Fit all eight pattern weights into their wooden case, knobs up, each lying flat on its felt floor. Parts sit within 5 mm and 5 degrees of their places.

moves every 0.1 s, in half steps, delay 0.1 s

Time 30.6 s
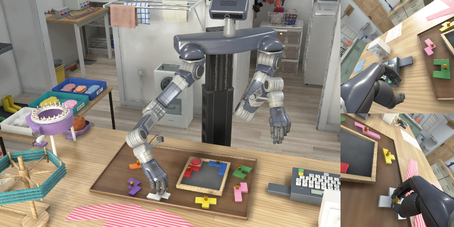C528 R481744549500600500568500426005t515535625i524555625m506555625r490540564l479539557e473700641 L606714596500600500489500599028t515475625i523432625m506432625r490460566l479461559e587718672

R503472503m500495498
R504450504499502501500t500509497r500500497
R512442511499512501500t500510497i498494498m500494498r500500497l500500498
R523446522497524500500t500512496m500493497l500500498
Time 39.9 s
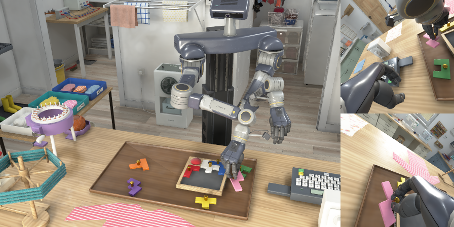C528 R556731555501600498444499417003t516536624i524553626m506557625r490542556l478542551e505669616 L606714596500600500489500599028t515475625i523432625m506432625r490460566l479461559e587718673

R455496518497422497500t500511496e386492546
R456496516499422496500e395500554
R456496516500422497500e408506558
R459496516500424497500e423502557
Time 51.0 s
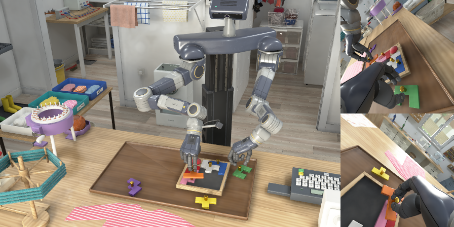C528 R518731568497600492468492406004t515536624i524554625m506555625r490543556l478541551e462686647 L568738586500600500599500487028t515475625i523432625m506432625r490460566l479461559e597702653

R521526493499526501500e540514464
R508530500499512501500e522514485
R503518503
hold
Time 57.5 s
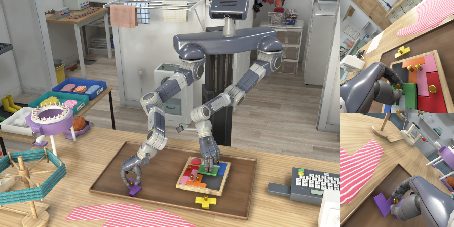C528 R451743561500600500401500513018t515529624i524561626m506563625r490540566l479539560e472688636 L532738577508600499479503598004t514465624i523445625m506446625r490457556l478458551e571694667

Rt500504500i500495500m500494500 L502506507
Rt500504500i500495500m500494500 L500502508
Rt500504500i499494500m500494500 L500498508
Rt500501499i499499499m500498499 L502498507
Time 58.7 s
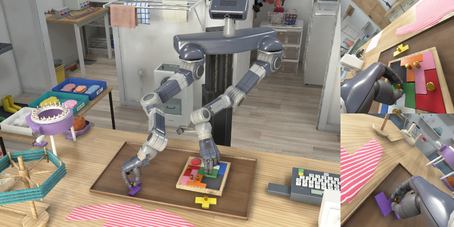C528 R451744561500600500401500513004t515536624i524553625m506556625r490540562l479539556e472688637 L532741578508600499479503598004t514464624i523444625m507446625r490457556l478458551e571696668

hold
R501494504r500501497l500501498
hold
hold
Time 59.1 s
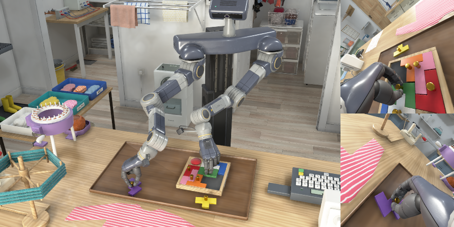C528 R451744561500600500401500513004t515536624i524553625m506556625r490540559l479540554e472688637 L532741578508600499479503598004t514464624i523444625m507446625r490457556l478458551e571696668

R501472504r499501499l500501498 Lt501495498i500502499m500504498
R503448506500498500500 Lt501500500i500501500m500501500
R507440504500486500500 Lt500502500i500498500m500498500
R518444504500472500500r500501499e478482515 Lt500503500i500497500m500497500
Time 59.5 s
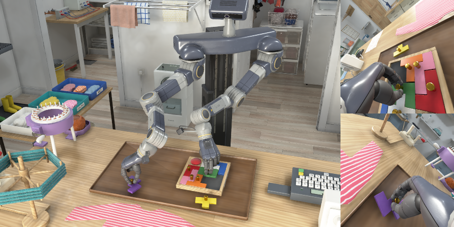C528 R451739561500600500401500512004t515536624i524553625m506556625r490541557l478541551e471687637 L532741578508600499479503598006t515465624i524444625m507445625r490457556l478458551e571696668

R533458504500454500500e469488526 Lt499504500i500496500m500496500
R544474503501440501500e467498537 L501496504t500508500i500492500m500489499r500501502l500501501
R557488505500430500500e467506543 L503480503i500491500m500487499r500503503l501503503
R565494504500424500500e470508543 L506462503m499489499r500502506l500502504
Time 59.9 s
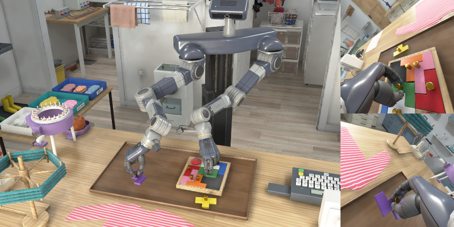C528 R457730561499600500402499480004t515536624i524553625m506556625r490542556l478541551e464684643 L531741578508600499479502598015t514470624i524439625m507440626r490458556l478458551e571696668

R568496504501422501500e475510540 L513456507m500496500r500501504l501502506
R571496504501422501500e479508536 L521458509500502500500m500501500r500500503
R571496504500422500500e482506533 L537470511501506501500r500500502l501500504
R569496503500422500500e485506530 L553484512500508503500r500500502l500500502
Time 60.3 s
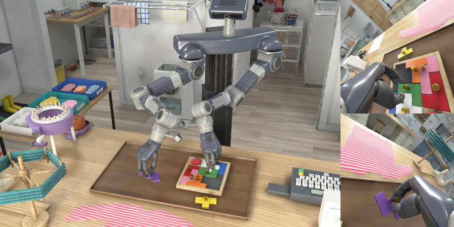C528 R472730561498600500430499429004t515536624i524553625m506556625r490542556l478541551e458686652 L533733578508600499479503598028t515474624i524432625m507430625r490460562l478461557e570696669

R569496503500420500500e488504524 L567494514500510503500r500500502l500500502
R569496506500420500500e492502517 L577496516500510503500r500500502
R568496504500422500500e496502510 L581498514500510503500r500500502
R568496504500422500500e501502499 L581498517501510501500r500500502
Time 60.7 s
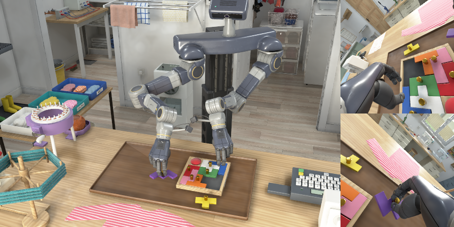C528 R487730562497600499482499402004t515536624i524553625m506556625r490542556l478541551e455687658 L547730581505600499486502599028t514475624i524432625m507432625r490460564l478461559e574707674

R568496504500422500500e505500489 L581498517501508501500
R568496504497422500500e511502480 L580496515500508503500
R567496503497422500500 L580488515500510503500
R567496503499420501500 L580480515501510501500
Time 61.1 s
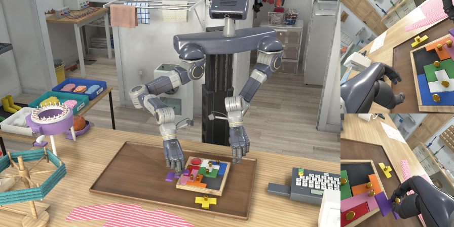C528 R501730562498600498540499408004t515536624i524553625m506556625r490542556l478541551e456687656 L564730584503600499493501600028t514475624i524432625m507432625r490460566l478461559e580716677

R569496503500420500500 L580476515501510501500
R569496506500420500500 L578474517501510501500e514504491
R569496506497420500500 L572476514501510501500
R568494504497422500500 L564478514500508503500
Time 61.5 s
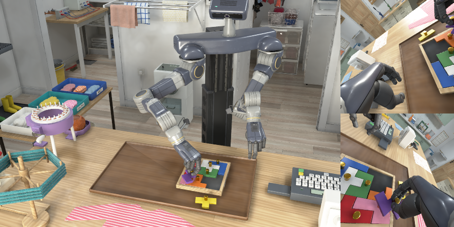C528 R516731562500600497585499447004t515536624i524553625m506556625r490542556l478541551e464689646 L581726586502600499501501600028t514475624i524432625m507432625r490460566l478461559e584719676

R562496504497426500500e561482434 L550484512500506503500
R554498505497432500500e562478438 L536488509501504501500
R541504503500444500500e561482448 L521492507
R530512504500458500500 L509496503500502500500
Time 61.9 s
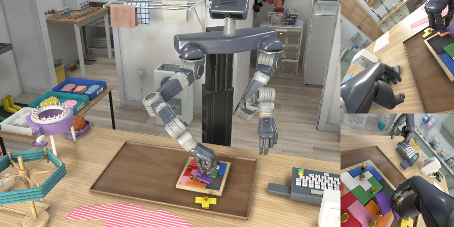C528 R530731562502600496600498500004t515536624i524553625m506556625r490542556l478541551e476686632 L592722588500600500506500600028t514475624i524432625m507432625r490460566l478461559e587719674

R516524504499474501500t499510497r500501500 L503498503
R507532504499486501500
R501522504
hold
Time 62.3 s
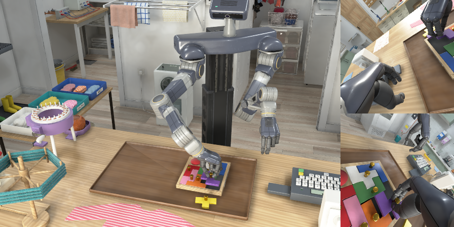C528 R534736562503600496597498523004t515536624i524553625m506556625r490543556l478541551e484686627 L593722588500600500507500600028t514475624i524432625m507432625r490460566l478461559e587719673

hold
hold
R503496503497500506500
R504500501496498510500
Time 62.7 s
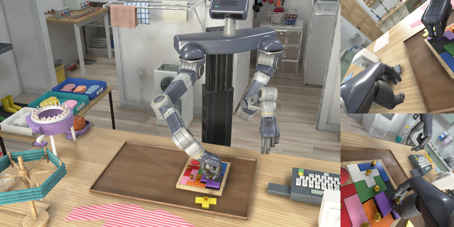C528 R534737562503600496597498523004t515536624i524553625m506556625r490543556l478541551e484687627 L593722589500600500507500600028t514475624i524432625m507432625r490460566l478461559e587719673

R504502501
R503504503
R501508504
R501510504
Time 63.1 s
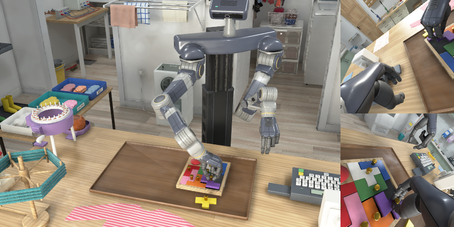C528 R534738562499600495597503524004t515536624i524553625m506556625r490543556l478541551e485686627 L593722588500600500507500600028t514475624i524432625m507432625r490460566l478461559e587719673

R500508503
R499504501
R499500501
R499498501
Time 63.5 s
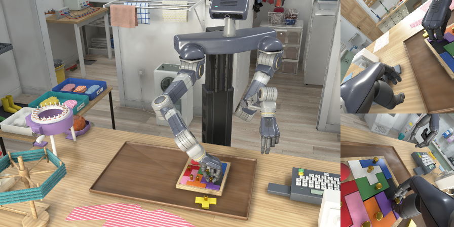C528 R534741562499600495597502524004t515536624i524553625m506556625r490543556l478541551e485688627 L593722589500600500507500600028t514475624i524432625m507432625r490460566l478461559e587719673

hold
R500498503
hold
hold
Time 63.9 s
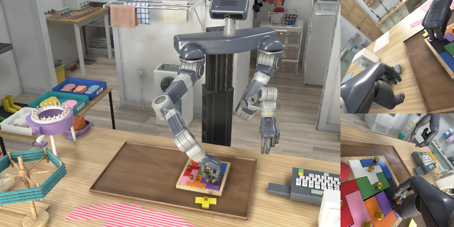C528 R533741562499600495597502524004t515536624i524553625m506556625r490543556l478541551e485688627 L593722589500600500507500600028t514475624i524432625m507432625r490460566l478461559e587719673

hold
R500498503t500505499i499498500m500497499
Rt500501500i500499500m500499500
Rt500498500i500501500m500501500
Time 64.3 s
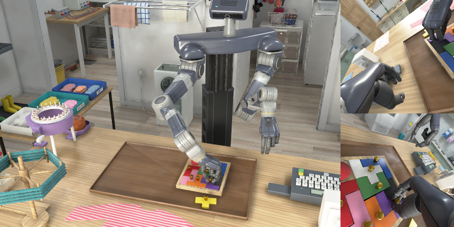C528 R533741562499600495597502524005t515536624i524553626m506557626r490543556l478541551e485688627 L593722589500600500507500600028t514475624i524432625m507432625r490460566l478461559e587719673

Rt500497499i500503499m500503499
R501498501t500496499i500504499m500504499
Rt500492500i500512500m500508499r500499502l500499501
Ri500515500m500509500r500498504l501497503
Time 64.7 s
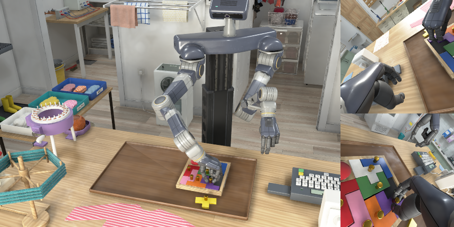C528 R533741562499600495597503524012t515532623i524557625m506561625r490543556l478541551e485688627 L593722589500600500507500600028t514475624i524432625m507432625r490460566l478461559e587719673

Ri499512500r500499503l501498505
Ri499504500r500499506
Rt500498500r500499505
R501488504r500499505l500501504
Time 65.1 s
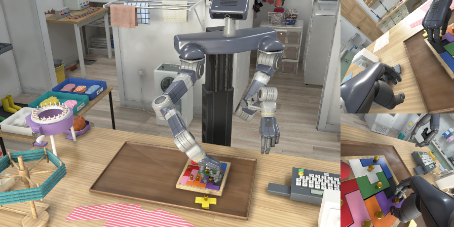C528 R533741562499600495597503524028t515526624i524570625m506569625r490541562l479539556e485688627 L593722589500600500507500600028t514475624i524432625m507432625r490460566l478461559e587719673

R501470504r500500502
R501456501500508500500r500500502e491478497
R500454497500520500500l500500501e483478503
R497462492500536500500e476490510
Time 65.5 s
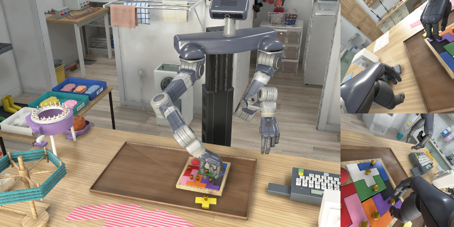C528 R533735561498600495598503520029t515525624i523569625m506569625r490540565l479540559e484685627 L593722588500600500507500600028t514475624i524432625m507432625r490460566l478461559e587719673

R495476485501552499500e473502516
R494486475501564499500e473504519
R494494469501572499500e475502517
R492498468501576499500e476502519
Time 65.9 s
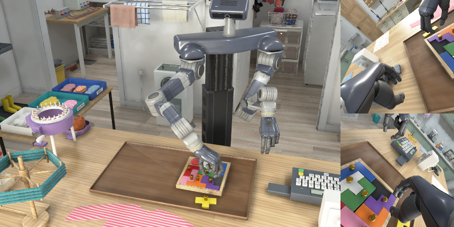C528 R532730556497600497598502479029t515525624i523569625m506569625r490540566l478540559e478684630 L593722589500600500507500600028t514475624i524432625m507432625r490460566l478461559e587719673

R492498468501576499500e482494513
R495498468501576499500e487488507
R494498466500576497500e493484502
R492498468500576497500e501478493
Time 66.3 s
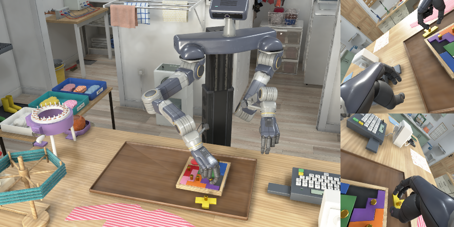C528 R530730549497600500570502429029t515525624i523569625m506569625r490540566l478540559e473683633 L593722589500600500507500600028t514475624i524432625m507432625r490460566l478461559e587719673

R492496468499576499500
R497498469499574499500
R495498470500570497500
R495506476499562499500e531490477
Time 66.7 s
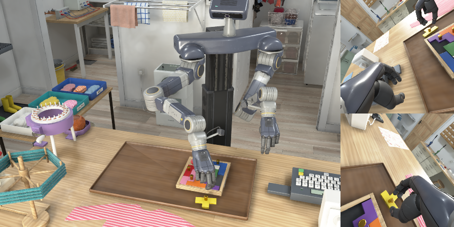C528 R528731541499600501522501402029t515525624i523569625m506569625r490540566l478540559e475678631 L593722589500600500507500600028t514475624i524432625m507432625r490460566l478461559e587719674

R495524485499550499500e529500481
R497532492499534499500e524510487
R500530497500520500500e520514491
R501520501500508500500e511508494
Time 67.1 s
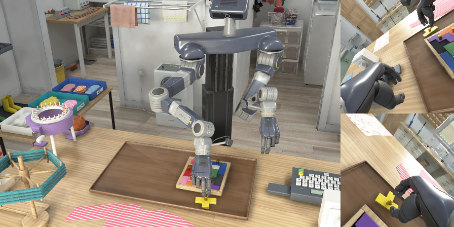C528 R527736537500600500490500401029t515525624i523569625m506569625r490540566l478540559e481678627 L593722589500600500507500600028t514475624i524432625m507432625r490460566l478461559e587719674

hold
hold
hold
hold
hold
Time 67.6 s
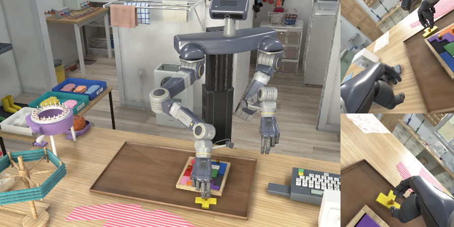C528 R527738537500600500488500401029t515525624i523569625m506569625r490540566l478540559e482679626 L593722589500600500507500600028t514475624i524432625m507432625r490460566l478461559e587719673

R501498501
R503500500
hold
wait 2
R501510504t500503500i500496500m500495500
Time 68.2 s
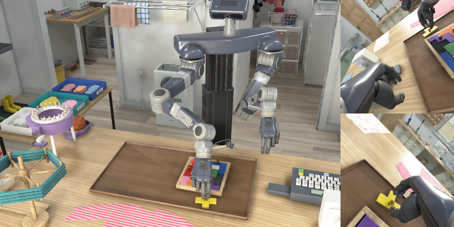C528 R527738537500600500488500401029t515525624i523569625m506569625r490540566l478540559e482679626 L593722588500600500507500600028t514475624i524432625m507432625r490460566l478461559e587719673

R503522503
R503526503t500503500i500496500m500495500
R501522501t500503500i500496500m500495500
R500512503i500496500m500495500
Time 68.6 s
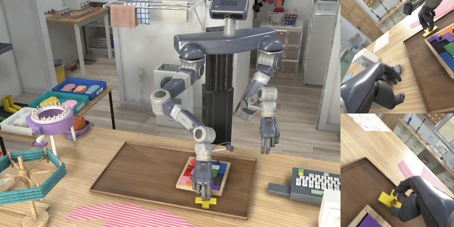C528 R527742537500600500488500401022t515528624i523565625m506564625r490540566l478540559e483681626 L593722589500600500507500600028t514475624i524432625m507432625r490460566l478461559e587719673

R501504504t500503500i500496500m500495500
Rt500503500i500495500m500495500
Rt500503500i500496500m500495500
Rt500503500i500495500m500495500
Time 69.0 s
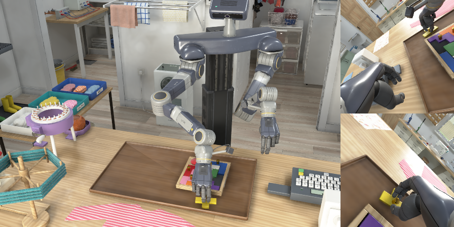C528 R527744537500600500488500401014t515531624i523560625m506558625r490540566l478540559e483682627 L593722589500600500507500600028t514475624i524432625m507432625r490460566l478461559e587719673

Rt500503501i500495500m500499500
Rt500501501i500495500m500501500
Rt500499500i500495500
Rt500504498i500499499m500496498
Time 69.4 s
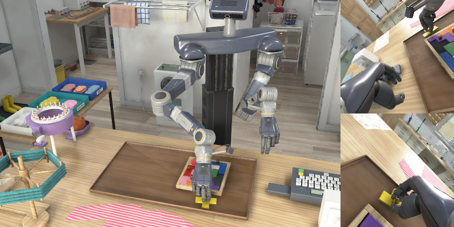C528 R527744537500600500488500401008t515532625i524555626m506556626r490540566l478540559e483682627 L593722589500600500507500600028t514475624i524432625m507432625r490460566l478461559e587719673

Rt501509497i499498498m500494498r500500498l501500498
Rr500500497
Ri499498499m500496499l501500497
R501492501t501509498r500500497
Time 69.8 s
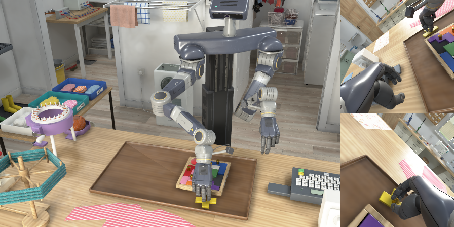C528 R527744537500600500488500401006t515534624i523554625m506555625r490540564l479540558e483682627 L593722588500600500507500600028t514475624i524432625m507432625r490460566l478461559e587719673

R501474501r500500497l500500498
R503452503499502501500t500508498i499497499m499495498l500500498
R503442508497514500500t500508498i499495499m499494497r500500497l500500498
R507444515497530500500t500509497i499495498m499493496l500501498e508466489
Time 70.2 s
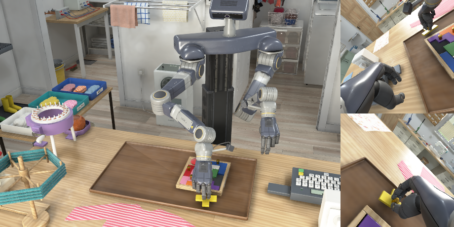C528 R527739537500600500487500401005t515535624i523555625m506556626r490540561l479540555e482680626 L593722588500600500507500600028t514475624i524432625m507432625r490460566l478461559e587719673

R513458527499548501500t501511497i499494498r500501497l500501498
R522474535500562503500l500501498
R525488543500572503500r500501498l500501498
R526494550499580504500i499495498e570498470
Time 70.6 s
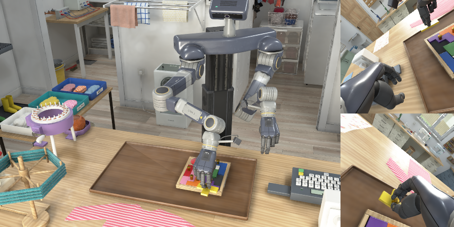C528 R530731542499600499455499411004t515535624i523554625m506555625r490541558l479541553e486675623 L593722589500600500507500600028t514475624i524432625m507432625r490460566l478461559e587719673

R528498555499582504500e581502470
R531498555499582504500t500510496r499501499e584504476
R529500556501582504500e587510481
R529498553501582504500e592512486
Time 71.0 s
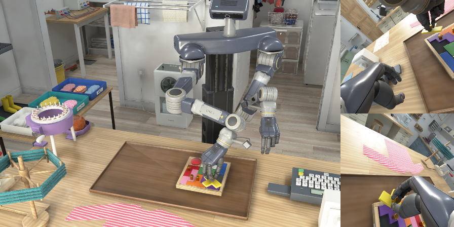C528 R535730552496600499412496452004t515535624i524554625m506555625r490541557l478541551e502675617 L593722588500600500507500600028t514475624i524432625m507432625r490460566l478461559e587719673

R526500550501576504500e580506491
R522500546501570504500r500501499e573478490
R518504536503558503500e561466495
R513510524501544501500e552470498
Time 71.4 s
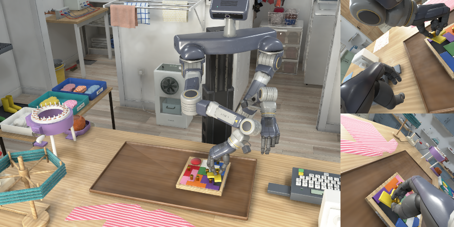C528 R541731563494600502400494507004t515535624i524553625m506554625r490542556l478541551e517675615 L593722588500600500507500600028t514475624i524432625m507432625r490460566l478461559e587719673

R507524515501528501500e540496502
R503532508500514500500e526512502
R500524506e516514501
hold
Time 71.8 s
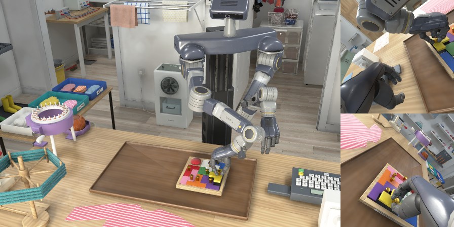C528 R543736566494600505405493530004t515535624i524553625m506554625r490543556l478541551e525673615 L593722589500600500507500600028t514475624i524432625m507432625r490460566l478461559e587719673

R500496503500500500500
hold
hold
R503498503500498503500
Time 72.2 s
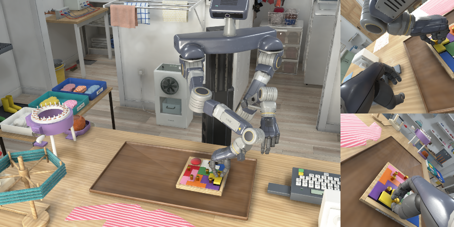C528 R543737566494600505405493531004t515535624i524553625m506554625r490543556l478541551e526674615 L593722589500600500507500600028t514475624i524432625m507432625r490460566l478461559e587719674

R503500503501496504500
R504502504
R501504504
R500508503
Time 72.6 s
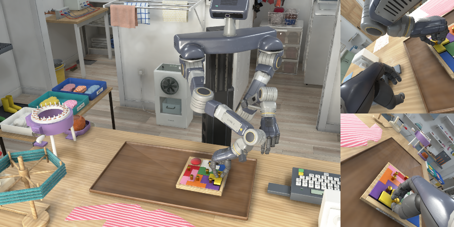C528 R543738566492600506405491529004t515535624i524553625m506554625r490543556l478541551e527674615 L593722588500600500507500600028t514475624i524432625m507432625r490460566l478461559e587719674

R500510503
R501508504
R501504504
hold
